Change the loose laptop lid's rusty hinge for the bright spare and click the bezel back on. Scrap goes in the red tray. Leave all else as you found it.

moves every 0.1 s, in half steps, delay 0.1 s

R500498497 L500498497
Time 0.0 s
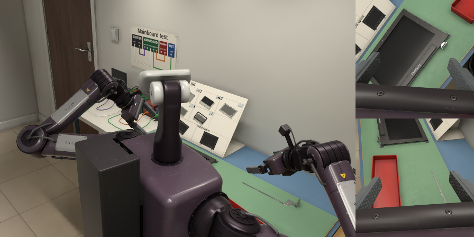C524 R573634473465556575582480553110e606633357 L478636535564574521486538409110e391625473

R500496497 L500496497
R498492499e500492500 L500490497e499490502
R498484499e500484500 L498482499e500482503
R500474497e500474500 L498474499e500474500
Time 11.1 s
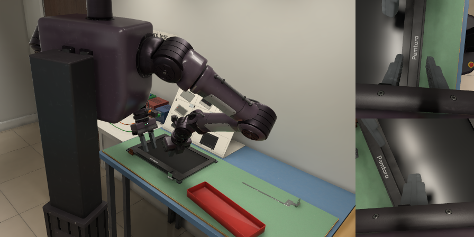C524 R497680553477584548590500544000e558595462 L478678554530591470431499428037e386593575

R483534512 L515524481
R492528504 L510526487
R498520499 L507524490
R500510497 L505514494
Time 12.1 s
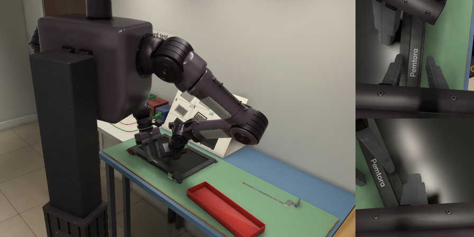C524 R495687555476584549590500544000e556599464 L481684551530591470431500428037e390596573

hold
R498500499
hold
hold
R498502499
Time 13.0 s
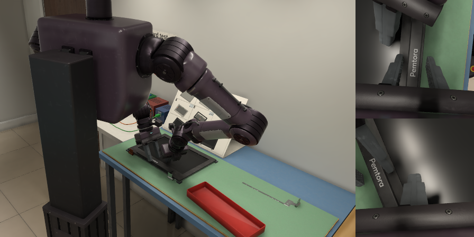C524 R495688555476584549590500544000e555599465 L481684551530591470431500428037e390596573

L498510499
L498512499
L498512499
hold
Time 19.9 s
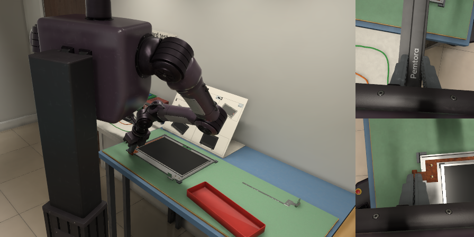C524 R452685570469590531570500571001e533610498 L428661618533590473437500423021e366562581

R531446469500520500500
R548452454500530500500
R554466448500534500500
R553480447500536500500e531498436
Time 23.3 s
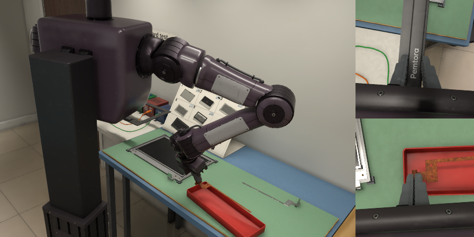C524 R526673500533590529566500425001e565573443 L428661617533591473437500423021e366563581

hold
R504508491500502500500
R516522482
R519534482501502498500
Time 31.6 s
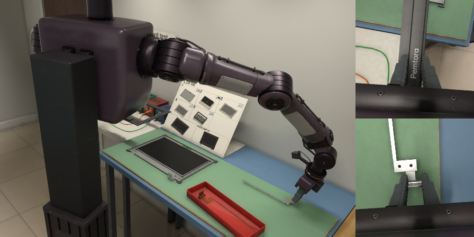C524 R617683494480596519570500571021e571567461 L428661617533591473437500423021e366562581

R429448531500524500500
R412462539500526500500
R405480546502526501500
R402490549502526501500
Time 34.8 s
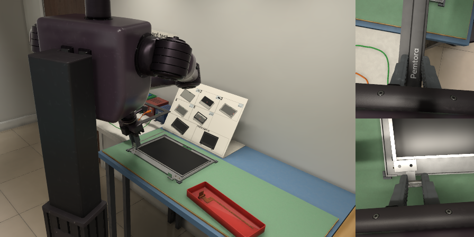C524 R458678569519596520574499432021e511582533 L428661618533590473437500422021e366562581

R480532507e468524493
R490518503e485518493
hold
hold
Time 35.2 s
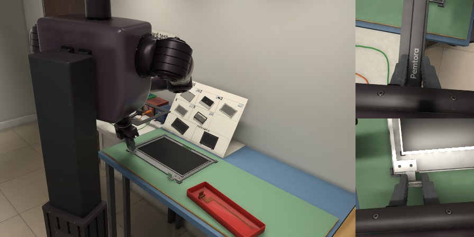C524 R453683571519596520573500431021e503586532 L428661617533590473437500423021e366562581

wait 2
R502500497
R505500496
hold
R502498497
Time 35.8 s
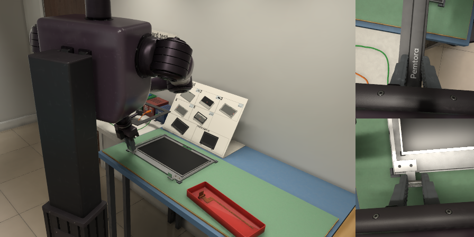C524 R454683571519596520573500431021e504586532 L428661618533590473437500422021e366562581

hold
hold
R504504495
R505510496499502502500
R505510496
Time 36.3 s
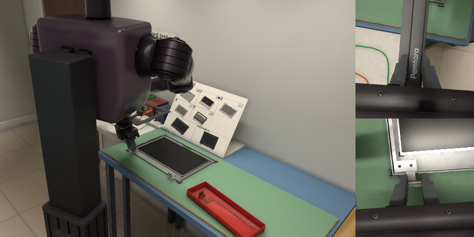C524 R454685571519596520572500431021e504587532 L428661617533590473437500423021e366562581

R502508497
R501508498
R500506497
R501504496
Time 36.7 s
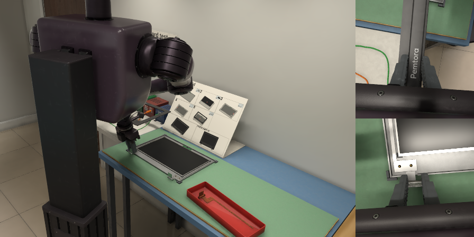C524 R455687571519596519572500431021e504588531 L428661618533590473437500423021e366562581

hold
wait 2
R502498497499500502515
hold
hold
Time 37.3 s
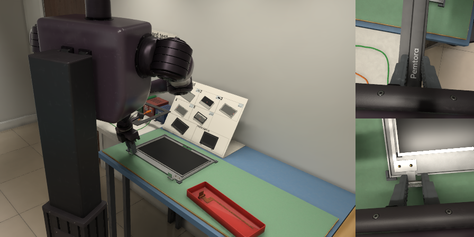C524 R455687571519596520572500431021e504588531 L428661618533590473437500423021e366562581

hold
R500498497500500500500
hold
hold
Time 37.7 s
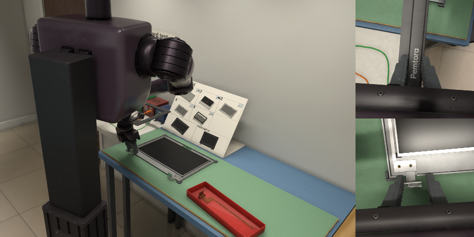C524 R455687571518596519572500431036e504588531 L428661617533590473437500423021e366562581

hold
R502474497 L517500478
R505450494500498500500 L537504455
R522444471501494498500 L553506434500504500500
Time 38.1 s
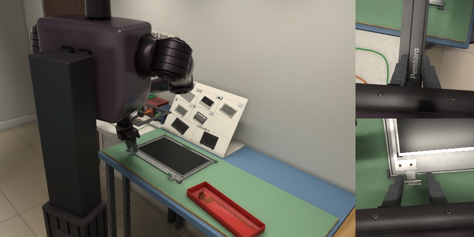C524 R455682571518596520573500431036e506586532 L432662613533591473437500422021e365563581

R540450445504492498500e558468504 L561508423501506498500
R549462429504488498500e562448507 L569510417501504498500
R556476420502486497500e551438509 L570512415500504500500
R562484416502486497500e550442503 L569514417500504500500
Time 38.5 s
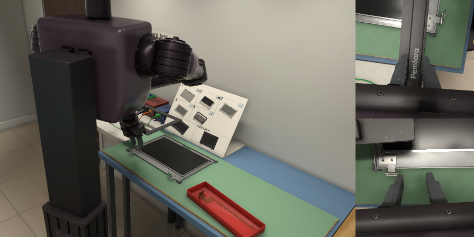C524 R465673556518595524578501438036e519575533 L446664596532591472434500425021e367566581

R563486417502486497500e554462491 L568516418501504498500
R567486423502484497500e563474480 L566518417
R570488428502482497488 L566520420500502500500
R577490435502480497500 L566526420500502500500
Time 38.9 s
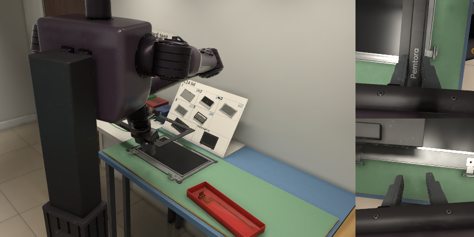C524 R480670540517594529586501448036e533568530 L461669578531591471432500426021e375572582

R584494443505478496472 L565528421501502498500
R588498454507476498500e602466419 L560528425501502498500
R588500461505476496468e601452411 L554528433500502500500
R575500474504480498500e580446415 L539524452
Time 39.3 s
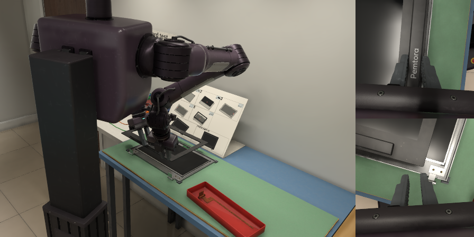C524 R500670529513593535593500464003e553560514 L475676562531591471431500427021e387580582

R560500488506482499500e572464402 L523516470
R549500495506482499500e574496367 L513514480
R556502500504482498500e564516340 L512518481
R577504508507476498500e544506337 L515524481
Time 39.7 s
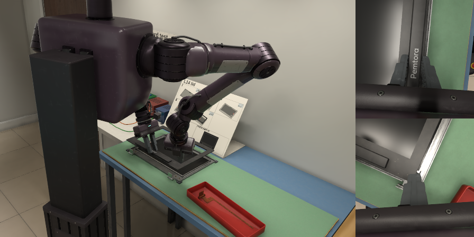C524 R513670528509592539597500477000e569558486 L480680557531591471431500427021e392583581

R587504524510472497500e520500365 L513524483
R580502544508472499500e506504406 L504514491
R566502553506476499500e502506448
R546502545504482498500e499510479 L496498502
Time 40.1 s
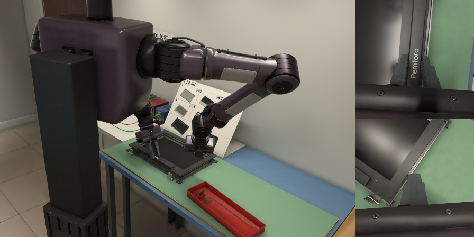C524 R530671536501589545600501496000e572558464 L482684554530591471431500427021e394586580

R529500532504488498500e499508492
R513498513e498504499
Re500502500
hold
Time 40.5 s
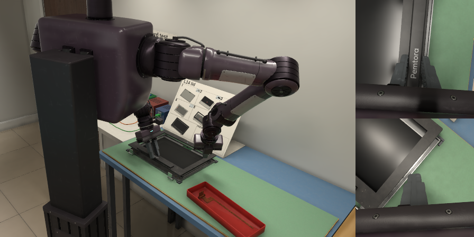C524 R535672540499588547600500502000e572559462 L482684554531591471431500427021e394586580

hold
R497498500
hold
R494498501 L496498502
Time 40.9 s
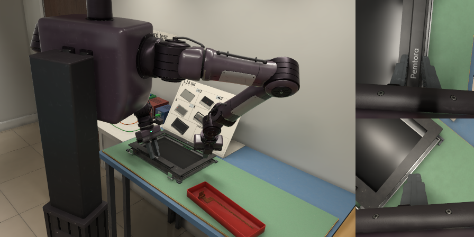C524 R535672540499588547600500501000e572559462 L482684554531591471431500427021e394586580

R494500501 L495498504
R494500501
hold
L497500500
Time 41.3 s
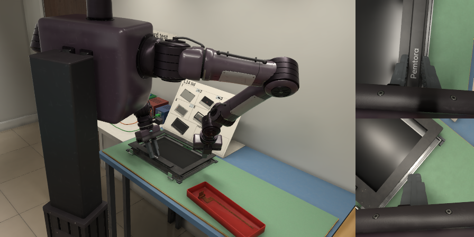C524 R534672541499588547600500502000e572560463 L481684555531591471431500427021e394586580

hold
R497498500
R494502518500506500500 L498498496
R490506540503512500500e498522539 L498500493
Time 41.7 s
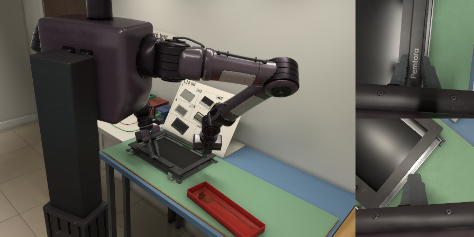C524 R534672542500588547600500500000e572560465 L481684555531591471431500427021e394586580

R484510563503518500500e493540552 L498502493
R480514575501522498500e486542577 L498502493
R478514584503524500500e479538590 L498500493
R479512587503526500500 L498500493
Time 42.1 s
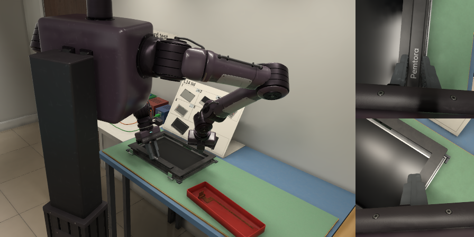C524 R531675556507588548599500486000e570567475 L481684554531591471431500427021e394586580

R480514585503526500500 L498500493
R478514584504526498500 L498500493
R479512580503524500500 L498500493501502498500
R483510572503522500500 L498502493
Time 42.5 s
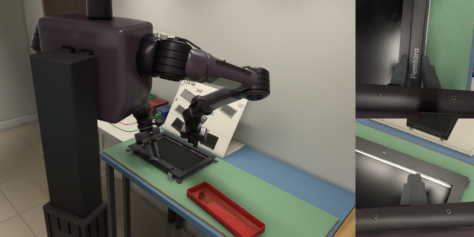C524 R526679578518586547594500465000e560577498 L481685552531591471431500428021e394587579

R487508556501516498500 L498502493500500500500
R489506537501510498500 L498500493
R494502518501506498500 L499498494
hold
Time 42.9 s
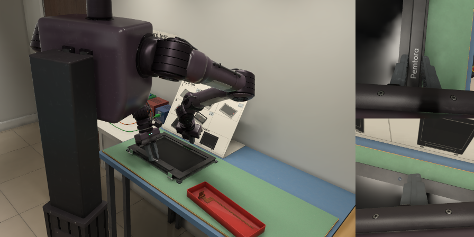C524 R524681587522586546590500456000e554581505 L481685551531591471431500428021e394587579

hold
hold
hold
hold
R501498498
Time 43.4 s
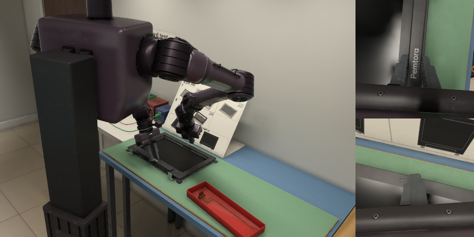C524 R524681587523586546590500456000e554581505 L481685551531591471431500428021e394587579

R502496497 L500498497
hold
hold
hold
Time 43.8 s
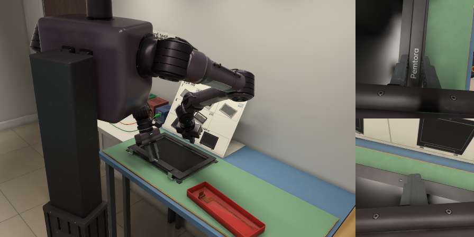C524 R524680587523586546590500456000e554581505 L481685551531591471431500428021e394587579

R498512499 L498502499
R498526499 L498506499
R498528499 L498510499
R498524499 L498508499
R498518496 L498508499
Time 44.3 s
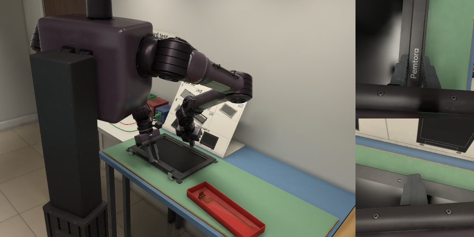C524 R524686588523586546590500456000e552584506 L481687551531591471431500428021e395588579

R499514494 L497510498
R500516493 L496512499
R500520493499500502500 L496516499
R500522493
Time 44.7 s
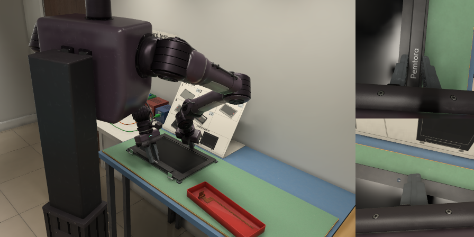C524 R524687587523585547590500456000e551584506 L481687551531591471431500428021e395588579

R500520493
hold
hold
R500502487 L496512499
R500482480 L496508499
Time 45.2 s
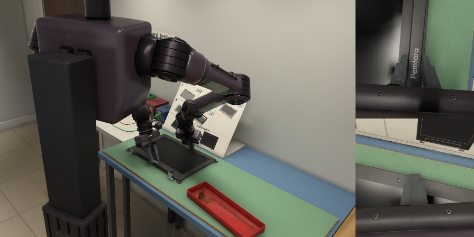C524 R524687587523585547590501456000e552584506 L481687551531590471431501428021e395588579

R500464480 L496504499
R499450484 L498500499
R498454483 L498496499
R497462488e511480496 L500492497
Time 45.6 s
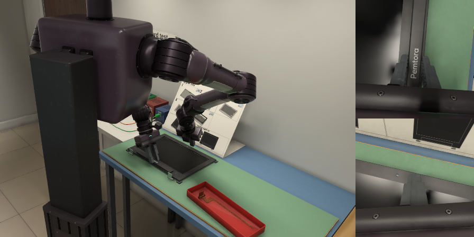C524 R524680583523586546590500456000e557580502 L481687551531590471431500428021e394588579

R498478493
hold
R500498497
hold
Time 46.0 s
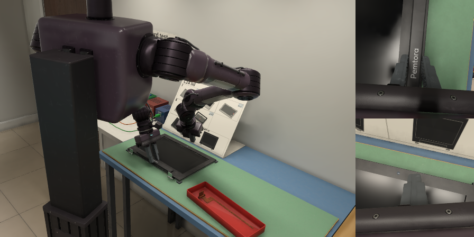C524 R524676582522586546590500456000e557578501 L481687551530590470431500428021e395588579

hold
hold
R497500498
hold
L498496499
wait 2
L498498499
L498502499503500500523
hold
